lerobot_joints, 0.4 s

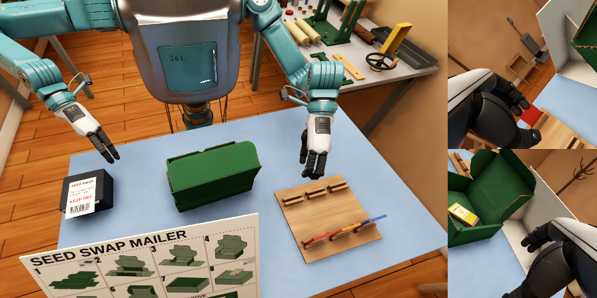R joints 123 84 -120 132 71 -37 22, 453 -260 182, 17 12 -98, 80 56 21, 91, tips 15 -6 124, 21 99 125, 4 100 126. L joints 48 31 -13 107 36 -84 12, 606 259 193, 22 -6 -97, -95 20 -23, 33, tips 15 -23 125, 21 -71 125, 4 -71 125. Torso joints 256. Base. Camera 844 7 667, -56 9 -82, 16 99 0
{"right_j1.pos": 123.5, "right_j2.pos": 84.4, "right_j3.pos": -120.0, "right_j4.pos": 132.4, "right_j5.pos": 71.2, "right_j6.pos": -36.6, "right_j7.pos": 21.6, "right_grip.pos": 95, "right_thumb_x.pos": 15.0, "right_thumb_y.pos": -6.3, "right_thumb_z.pos": 124.1, "right_index_x.pos": 20.9, "right_index_y.pos": 99.5, "right_index_z.pos": 125.2, "right_middle_x.pos": 3.8, "right_middle_y.pos": 100.0, "right_middle_z.pos": 125.6, "left_j1.pos": 47.7, "left_j2.pos": 30.8, "left_j3.pos": -13.4, "left_j4.pos": 107.0, "left_j5.pos": 35.5, "left_j6.pos": -83.8, "left_j7.pos": 12.0, "left_grip.pos": 34, "left_thumb_x.pos": 15.1, "left_thumb_y.pos": -23.1, "left_thumb_z.pos": 124.5, "left_index_x.pos": 21.3, "left_index_y.pos": -70.6, "left_index_z.pos": 125.1, "left_middle_x.pos": 3.7, "left_middle_y.pos": -70.8, "left_middle_z.pos": 125.2, "t1.pos": 256.0, "forward.pos": 0.0, "left.pos": 0.0, "turn_left.pos": 0.0}

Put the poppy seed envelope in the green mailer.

{"right_j1.pos": 123.5, "right_j2.pos": 84.5, "right_j3.pos": -120.0, "right_j4.pos": 132.4, "right_j5.pos": 71.3, "right_j6.pos": -36.5, "right_j7.pos": 21.5, "right_grip.pos": 95, "right_thumb_x.pos": 15.2, "right_thumb_y.pos": -5.8, "right_thumb_z.pos": 124.0, "right_index_x.pos": 20.8, "right_index_y.pos": 99.5, "right_index_z.pos": 125.1, "right_middle_x.pos": 4.5, "right_middle_y.pos": 99.4, "right_middle_z.pos": 125.3, "left_j1.pos": 64.3, "left_j2.pos": 20.7, "left_j3.pos": -20.2, "left_j4.pos": 75.4, "left_j5.pos": 20.9, "left_j6.pos": -74.3, "left_j7.pos": 15.1, "left_grip.pos": 34, "left_thumb_x.pos": 15.0, "left_thumb_y.pos": -23.3, "left_thumb_z.pos": 124.5, "left_index_x.pos": 21.4, "left_index_y.pos": -71.4, "left_index_z.pos": 125.1, "left_middle_x.pos": 3.8, "left_middle_y.pos": -71.4, "left_middle_z.pos": 124.9, "t1.pos": 256.1, "forward.pos": 0.1, "left.pos": 0.0, "turn_left.pos": 0.0}
